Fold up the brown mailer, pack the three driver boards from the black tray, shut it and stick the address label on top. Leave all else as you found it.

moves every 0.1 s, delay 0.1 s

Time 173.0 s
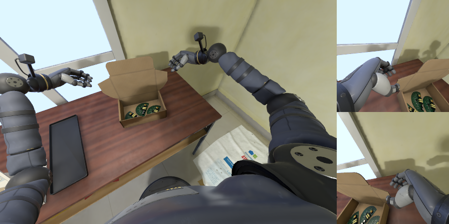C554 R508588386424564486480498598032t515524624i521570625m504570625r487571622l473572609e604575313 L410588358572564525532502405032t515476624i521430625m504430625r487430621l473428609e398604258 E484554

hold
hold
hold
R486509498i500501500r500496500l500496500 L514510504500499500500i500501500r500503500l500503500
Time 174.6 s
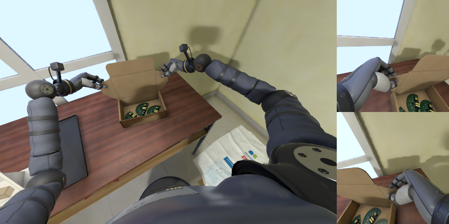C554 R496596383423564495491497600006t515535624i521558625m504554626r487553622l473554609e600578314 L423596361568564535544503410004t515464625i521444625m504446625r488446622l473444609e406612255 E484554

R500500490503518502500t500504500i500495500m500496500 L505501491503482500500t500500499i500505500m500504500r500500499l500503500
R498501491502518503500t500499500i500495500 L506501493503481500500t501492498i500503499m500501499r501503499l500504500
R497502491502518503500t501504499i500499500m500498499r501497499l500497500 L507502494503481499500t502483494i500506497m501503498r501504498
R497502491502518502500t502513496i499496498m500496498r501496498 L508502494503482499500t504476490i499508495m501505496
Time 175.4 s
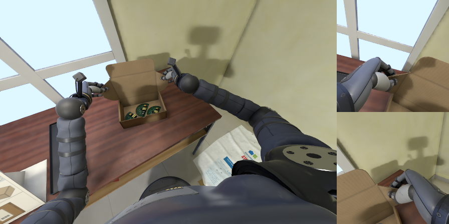C554 R495597377429558541544491589000t515539624i520551624m504552626r487554622l472550609e591596310 L426597356538558572585509448000t514460624i521448625m504447625r487446622l473449609e422624246 E484554

R493504491501518505500i500491496e471521498 L510504496503482496500r501504499e507502499
R492505490500518506500r500497499l502500500e469520498 L511505496503482496500e507502502
R492506490500518506500 L512506496503482496500e507501505
R492506491500517506500 L512506496503482495500e506499508
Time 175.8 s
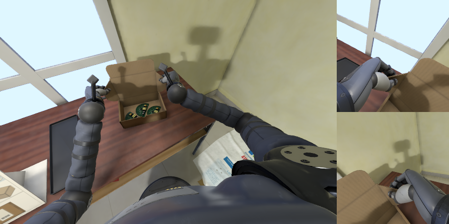C554 R494597374437552558564493576000t515539624i521552625m504552626r487552621l472548609e582602309 L429597354521553582595507471000t514460624i521448625m504447625r488446622l473450609e424624246 E484554

R491506491500516507500 L512506497503483494500e506497510
R491506491497514510500 L512507498503485491500e507497512
R491507492494510513500 L513507499502488487500e510499511
R492508492494507515500 L512508499503491484500e515502506
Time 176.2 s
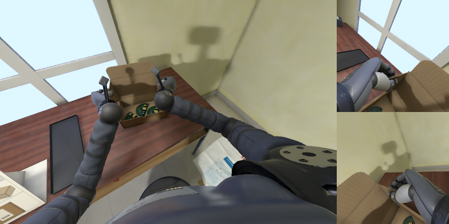C554 R492598370446546570581507558000t515539624i522551624m504551625r487551621l473549609e567610307 L434598352506546589600494497000t515461624i521448625m504448625r488447621l473450609e428624251 E484554

R494512489497505514500 L511511497505494485500e516506495
R499523481505502510500 L510522486509497493500e507512470
R503534474512500505500e518526459 L510533477513500502500e496514448
R505540476514499500500e519524457 L509540477513500509500e491511447
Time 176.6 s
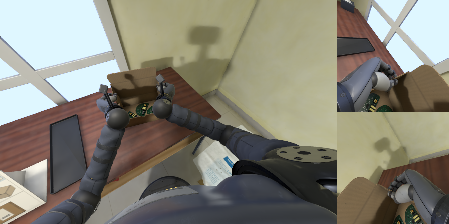C554 R492604363444530577582514555000t515538624i522551624m504553626r487553622l474549609e569618296 L437604345504531595599485501000t514461624i521449624m504447625r488446622l473450609e430628240 E484554

R503538483513500496500t501516494i499494498m501492496r501498499l499500500e516513471 L506538483510500512500
R500525493508500496500t500506498i500498499m500497498r500499500 L504526494505500508500
R499512499t500499500i500501500m500501500r500501500l500501500 L502512500
R499504500t500498500i500501500m500503500r500503500l501502500
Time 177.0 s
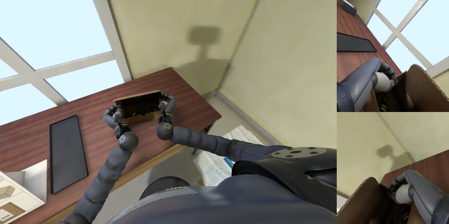C554 R494614357445521581583504555001t515537624i522552624m504554626r487553622l473549609e574621288 L439614340500521598600496501000t515461624i521448625m504447625r488448621l473450609e428629228 E484554

Rt500497500i500503500m500504500r500504500l500504500
Rt500496500i500503500m500504500r500505500l500505500
Rt500492500i500511500m500511499r500508500l500514500 Lm501507496r499501500
Rt500494500i500512500m500509499r500509500l499514500
